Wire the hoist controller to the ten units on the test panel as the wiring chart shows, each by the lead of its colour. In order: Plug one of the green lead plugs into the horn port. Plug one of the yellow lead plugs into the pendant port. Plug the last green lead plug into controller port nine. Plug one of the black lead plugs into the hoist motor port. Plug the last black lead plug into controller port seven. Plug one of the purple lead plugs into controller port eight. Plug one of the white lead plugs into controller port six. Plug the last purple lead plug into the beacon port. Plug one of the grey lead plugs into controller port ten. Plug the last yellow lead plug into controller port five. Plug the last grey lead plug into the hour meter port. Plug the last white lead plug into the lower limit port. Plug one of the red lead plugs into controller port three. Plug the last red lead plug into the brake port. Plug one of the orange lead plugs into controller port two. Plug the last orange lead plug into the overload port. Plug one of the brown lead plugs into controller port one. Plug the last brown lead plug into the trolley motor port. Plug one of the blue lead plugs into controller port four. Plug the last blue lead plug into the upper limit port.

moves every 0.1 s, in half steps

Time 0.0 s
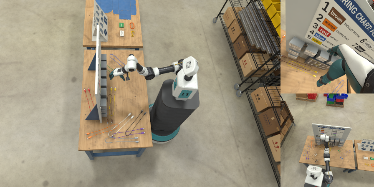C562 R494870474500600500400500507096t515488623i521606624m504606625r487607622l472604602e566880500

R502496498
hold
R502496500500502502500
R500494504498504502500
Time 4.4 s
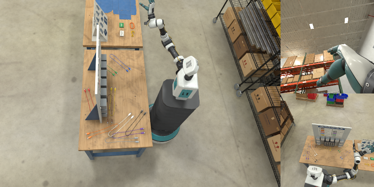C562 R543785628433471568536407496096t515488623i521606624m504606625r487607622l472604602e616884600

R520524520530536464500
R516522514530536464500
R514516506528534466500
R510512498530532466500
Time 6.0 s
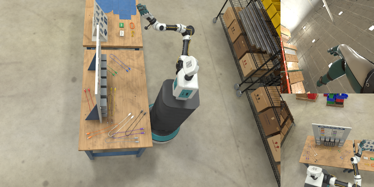C562 R537796616455450574440455434096t515488623i521606624m504606625r487607622l472604602e655838598

R474508466522508482500
R476510468520506484500
R476508468518506484500
R478510472516504486500
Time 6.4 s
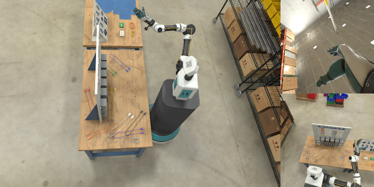C562 R532798610453445569433472431096t515488623i521606624m504606625r487607622l472604602e654830593

R482508474514504488500
R484508478512504490500
R486506480510502492500
R488504482508502494500
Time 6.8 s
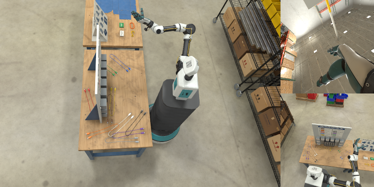C562 R529801606450443565430482431096t515488623i521606624m504606625r487607622l472604602e652824590

R492502486506502496500
R496500492504500496500
hold
R500496498
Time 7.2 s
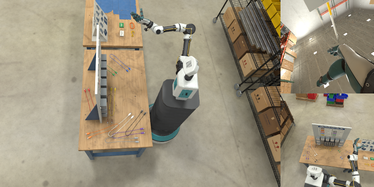C562 R528801605449443564429486431096t515488623i521606624m504606625r487607622l472604602e651823589

hold
hold
hold
hold
R500496494
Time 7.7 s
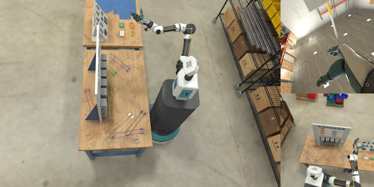C562 R528801605449443564429485431096t515488623i521606624m504606625r487607622l472604602e651823589

R500494492
hold
hold
hold
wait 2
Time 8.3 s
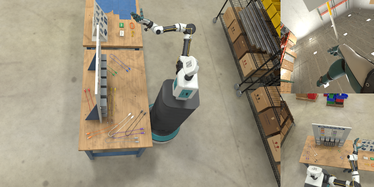C562 R528801605449443564429485431096t515488623i521606624m504606625r487607622l472604602e651822588

R498500498
R494506500498498498500
R490516504494494496500
R488526506490490494500
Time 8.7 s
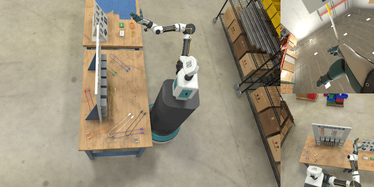C562 R527804605446446564431485429096t515488623i521606624m504606625r487607622l472604602e651823589

R484538508486488492500
R480546508484486492500
R476556508480482490500
R474566506478478488500
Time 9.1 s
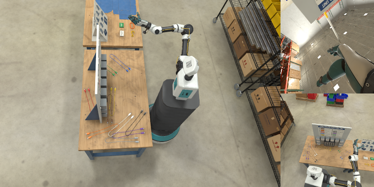C562 R522815608436458564438480424096t515488623i521606624m504606625r487607622l472604602e650831594

R474574504476478486500
R472584502474476484500
R472590498472474484500
R472598492468472482500
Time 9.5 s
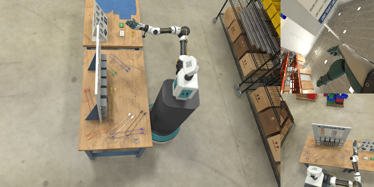C562 R517832609423475558448472419096t515488623i521606624m504606625r487607622l472604602e647847602

R472604484466472482500
R474608476466470480500
R476612470466470480500
R478614462464470478500
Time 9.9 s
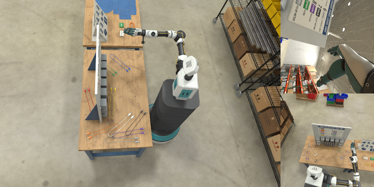C562 R510860603409502541462455419096t515488623i521606624m504606625r487607622l472604602e644866606

R482616454464468478500
R484614446466468478500
R488612438466468478500
R492606432466470476500
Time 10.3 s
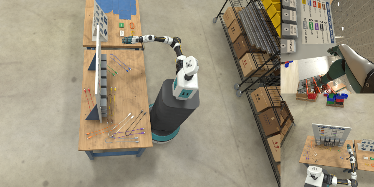C562 R507885591404525516472440425096t515488623i521606624m504606625r487607622l472604602e640888605

R496600426468470476500
R498596422470470476500
R502588422470472478500
R506580422472474480500
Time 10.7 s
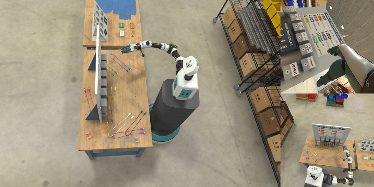C562 R507904576408539492476430433096t515488623i521606624m504606625r487607622l472604602e635907599

R508572422474474480500
R510564424478476480500
R510556428480478482500
R512546434482480484500
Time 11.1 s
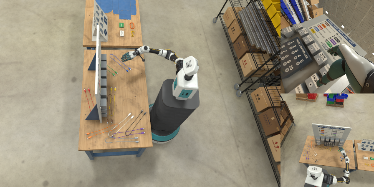C562 R509919560418547469477422442096t515488623i521606624m504606625r487607622l472604602e632921590

R512536442486482486500
R510530450488484488500
R508524460490488492500
R508516470492492494500
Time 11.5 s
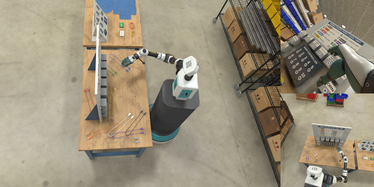C562 R511927548426550454477418447096t515488623i521606624m504606625r487607622l472604602e629929584

R506508478496494496500
R504502488498496498500
R502498494
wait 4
R502496498
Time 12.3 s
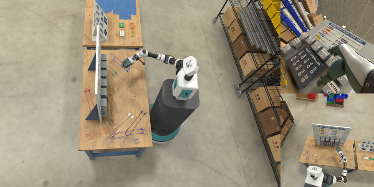C562 R512928546428551452477418448096t515488623i521606624m504606625r487607622l472604602e629930582

hold
R502496498
R502496498
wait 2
Ri499500500m500495500r500499500
Ri497500500m500471496r500482501l500495503
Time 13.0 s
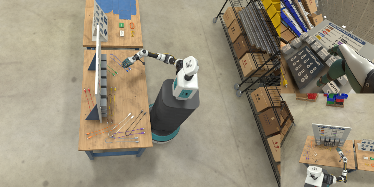C562 R512928547428551452477418448096t515488623i520606624m504602625r488605622l472604602e629930582

Ri496500500m501447477r501452490l503467506
Ri495500500m502449460r502438461l507440489
Rm502470456r502458450l507444460
Rr501484463l502473455
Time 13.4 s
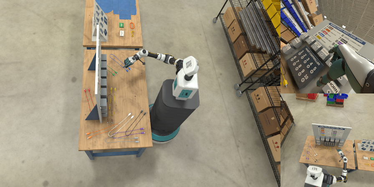C562 R512928547428550452477418448072t515488623i515605624m506544580r489540578l479538579e629930582

Rm500499490r501498482l501495473
Rm500500497
Rr500501496l501500496
Rr500500498l500501497
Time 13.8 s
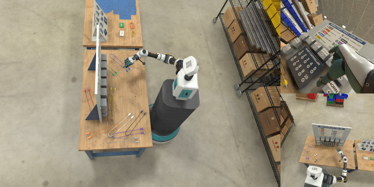C562 R512928547428551452477418448072t515488623i515605624m506544575r490540567l479539561e629930582

R508504500500500496500t500509502i500485502r500500498l500501497
R526522508498498486500t500512502i500483502r500500499
R546540518496498478500t500513501i500485501
R562554526494496470500t500510500i500489500
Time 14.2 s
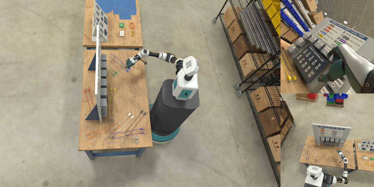C562 R519935549435557450468420449050t515501625i515587626m506544574r490540566l479539559e634928586

R572564528494496466500t500509500i500489500
R576566528496498462500t500510500i500489500
R572562526496498464500t500509500i500488500
R568558526496498466500t500508500i500494500
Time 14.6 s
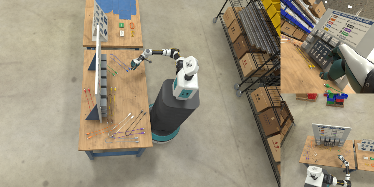C562 R533948555450569447451427452033t515511625i515575626m506544574r490540566l479539559e644918594

R560550522496500470500t500509500i500494500
R552542518498500474500t500509500
R540530512498500480500t500503499i500497499
R520514506t501512497i502486496m500500498r500500499l500500499
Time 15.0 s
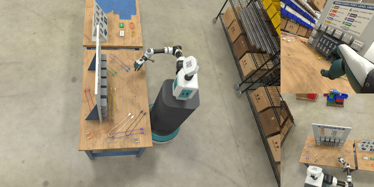C562 R545958559464575445438437454020t515521624i515568625m506544574r490540566l479539559e649910598

R506500500t500502499i500497499m500499500r500501500l501500500
Rt500511498i501491498m500500499r500500499l500500499
Rt501517496i502486496m500500497r500500497l500500497
Rt499498501i499506501m500500501r500500501l500500501
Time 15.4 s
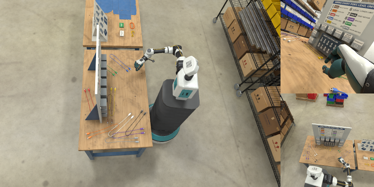C562 R545958559464576445438437454000t516536621i517553622m506544572r490540564l478539557e650910598

R500498498t499492502i498512503m500500502
Rr500500502l500500502
R498500498t500496501
hold
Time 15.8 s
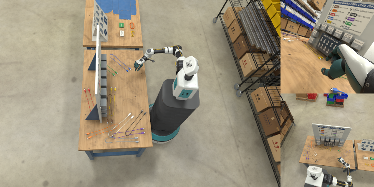C562 R545958559464576445438437454016t515525624i515568625m506544574r490540566l478539560e649910598

hold
R500496498
hold
B500498503
